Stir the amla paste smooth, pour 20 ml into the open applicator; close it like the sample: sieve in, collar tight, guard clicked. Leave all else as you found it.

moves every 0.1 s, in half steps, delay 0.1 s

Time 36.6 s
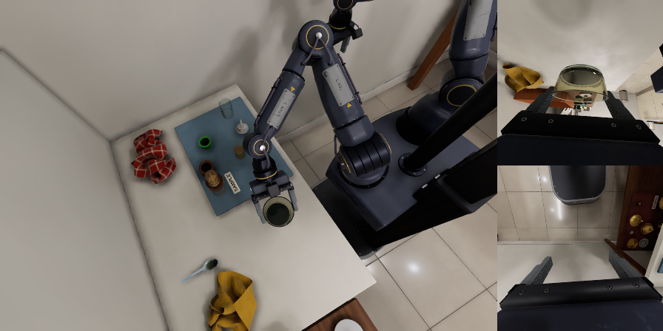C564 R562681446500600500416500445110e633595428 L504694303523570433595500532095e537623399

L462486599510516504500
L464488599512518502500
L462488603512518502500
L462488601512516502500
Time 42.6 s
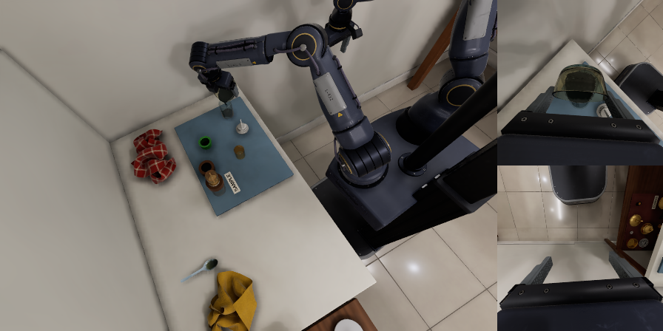C564 R562681446500600500416500445110e634595428 L459689420511595529593500464095e527615386

hold
hold
hold
hold
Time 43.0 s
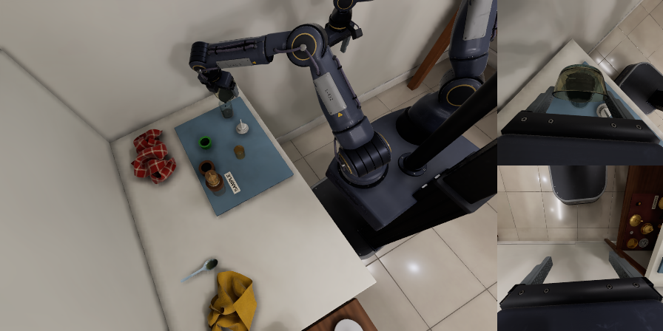C564 R562681446500600500416500445110e634595428 L459689420511595529593500464095e527615386

hold
L502496498504500498500
L502496496508500498500
L502496496510500498500
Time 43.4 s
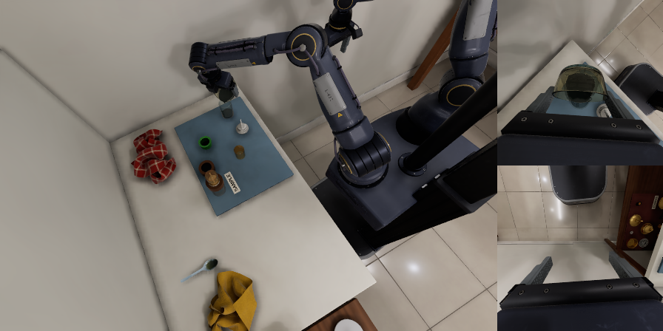C564 R562681446500600500416500445110e634595428 L459689420512595530593500464095e527615386

L502496498508500496500
L502496498506500498500
hold
hold
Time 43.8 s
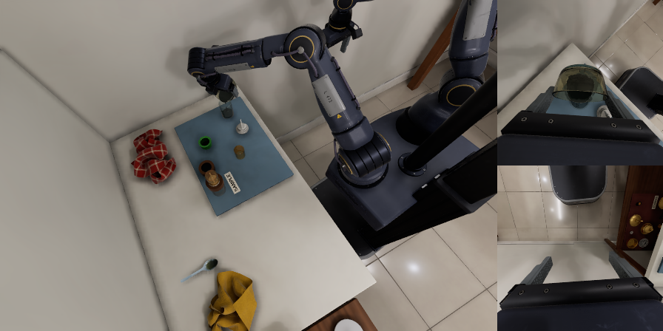C564 R562681446500600500416500445110e634595428 L459689419514593535593500464095e525614384

hold
L502498500494500502500
L502498502486500504500
L504500506476500508500e521518536
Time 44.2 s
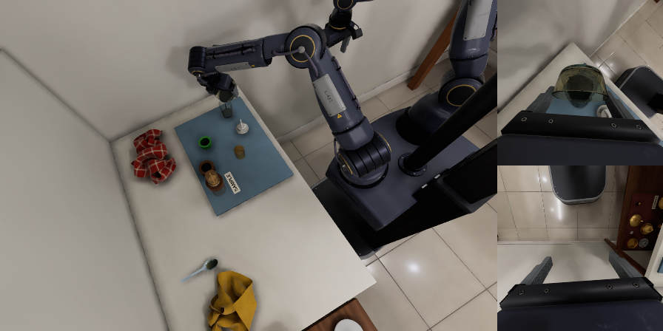C564 R562681446500600500416500445110e634595428 L459689420513594532593500464095e526614384

L506500506470500512500
L506496508466500515500
L506492504464500515500
L504490504464500515500
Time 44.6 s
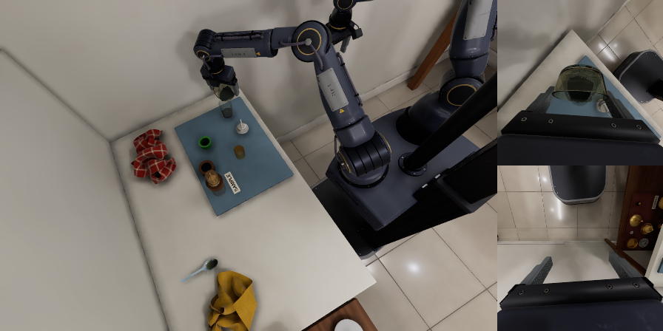C564 R562681446500600500416500445110e634595428 L460689421504599510593500464095e531618392

L504490504464500515500
L504490504464500515500
L504490502466500513500
L502490500474500510500
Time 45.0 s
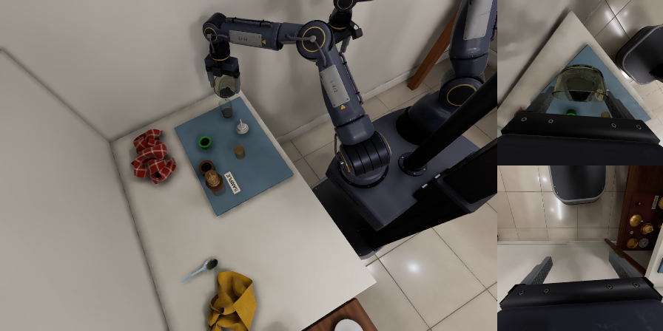C564 R562681446500600500416500445110e634595428 L460687422493598480593500464095e536626401

L502494500484500506500
L504496498492500502500
L502498498
hold
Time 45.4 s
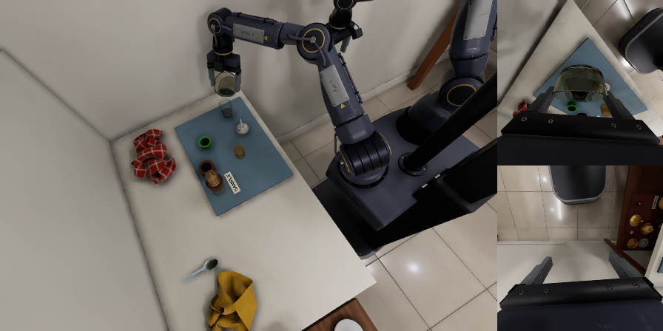C564 R562681446500600500416500445110e634595428 L460686422490596473593499464095e536629402

hold
hold
hold
hold
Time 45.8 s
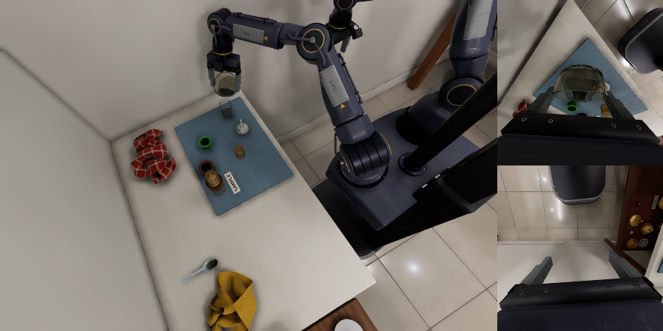C564 R562681446500600500416500445110e634595428 L460686422490596473593499464095e536629402

hold
hold
hold
hold
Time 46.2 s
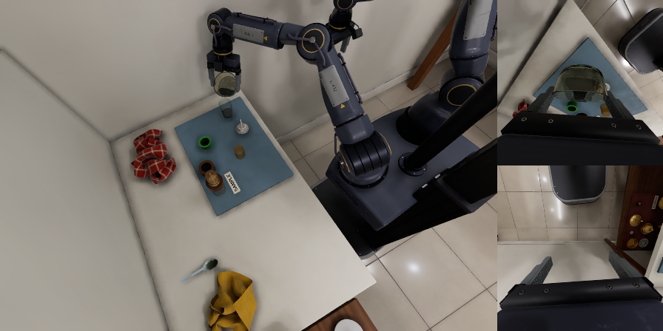C564 R562681446500600500416500445110e634595428 L460686422490596473593499464095e536629402

hold
hold
L506494488498498502500
L510492476496496502500
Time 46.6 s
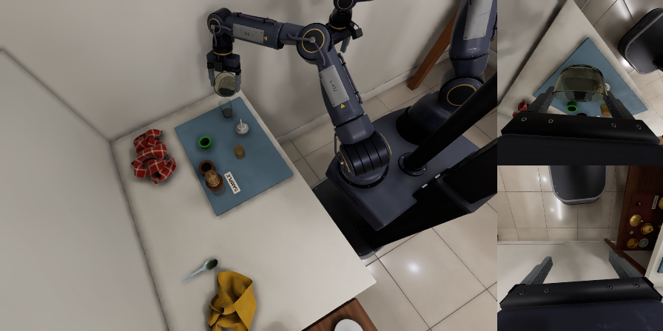C564 R562681446500600500416500445110e634595428 L460686422490596473593499464095e536629402

L517490458494494502500
L521490438492490502500e536484503
L529492420490486504500
L534494405488484504500
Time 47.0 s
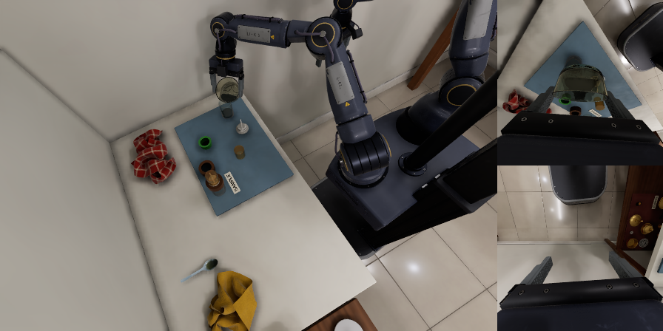C564 R562681446500600500416500445110e634595428 L464685409490594466596500471095e544624403

L538498397486484504500
L538502393486482502500
L540506393484482502500e534494503
L538506393484482502500e530500506
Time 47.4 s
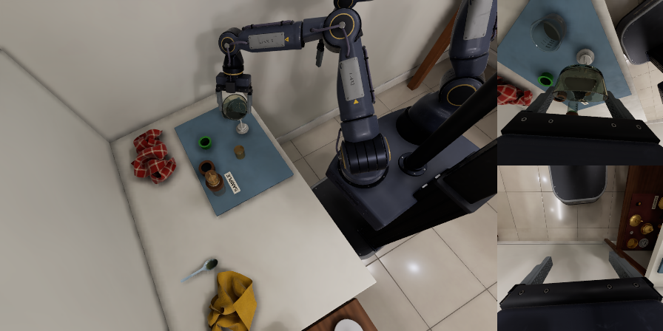C564 R562681446500600500416500445110e634595428 L472686387493590456599500484095e553620403

L540506395484482502500e524502506
L540506395486482500500e516500504
L540506391486482500500
L538504393484484500500
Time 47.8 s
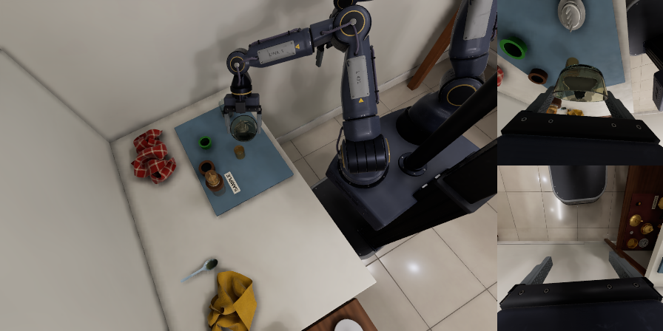C564 R562681446500600500416500445110e634595428 L481688365499585447600499497095e557619403

L540506395484484500500
L540506393484482500500
L540506393486482500500
L540508393484482498500
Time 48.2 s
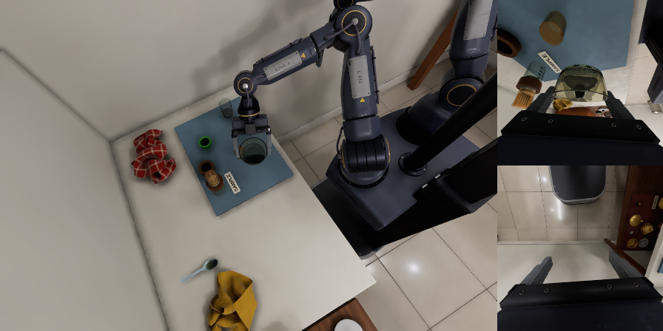C564 R562681446500600500416500445110e633595428 L489689342506578438600500509095e556620404

L540508395484482498500
L540508395486482496500
L542508395488482496500
L542510395488482498500
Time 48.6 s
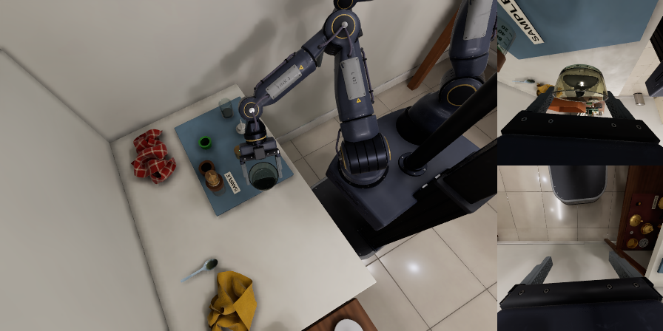C564 R562681446500600500416500445110e633595428 L498692321516571432598499522095e548623403

L542512395490482498500
L540512399492484498500
L538514401496484498500
L538516401498484500500
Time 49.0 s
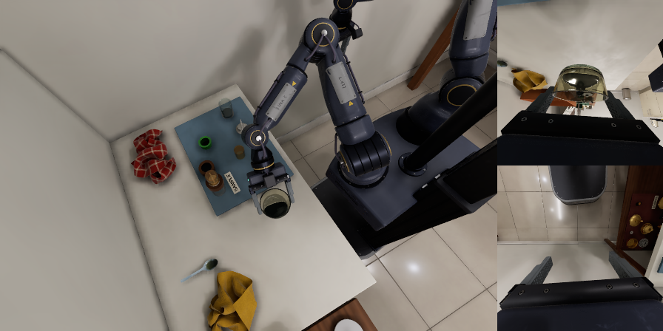C564 R562681446500600500416500445110e633595428 L506695299526567431594499534095e533625398

L540516397500482500500
L538516401500484500500
L540518399500484500500
L538518401500484502500
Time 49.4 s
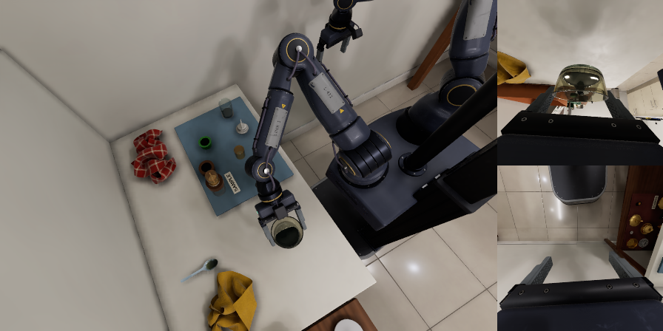C564 R562681446500600500416500445110e634595428 L515699278535567434589499546095e514624383

L538518401500482502500
L536520403500484500500
L538524405500484500500
L535524413500486502500
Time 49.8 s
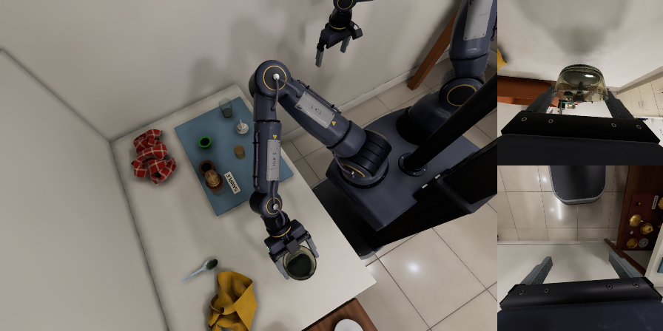C564 R562681446500600500416500445110e633595428 L522703259542567439583499556095e502626367

L527524432498488502500
L521526446498492500500
L513524468500494500500
L508520482
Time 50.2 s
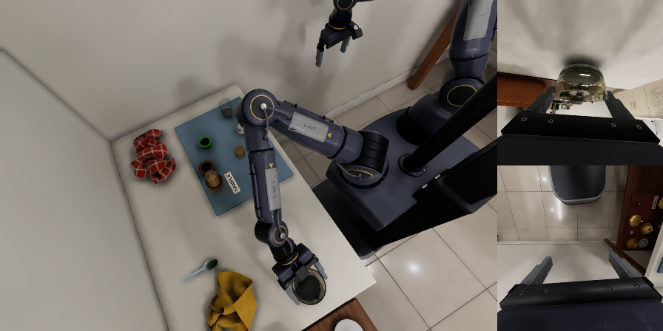C564 R562681446500600500416500445110e633595428 L527709246547566442578499562095e494631349

L504512494
L502506500
hold
L502500500500500500515
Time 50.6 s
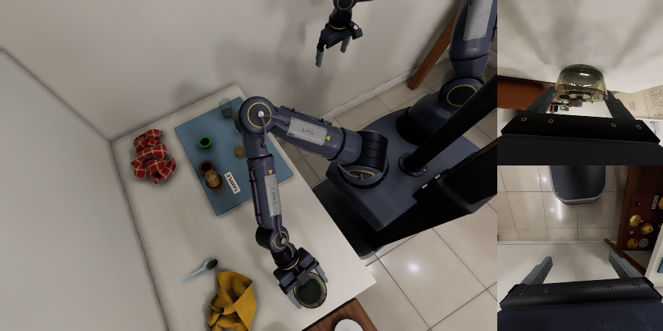C564 R562681446500600500416500445110e633595428 L528711244547567442578499563095e492633345

hold
hold
hold
hold
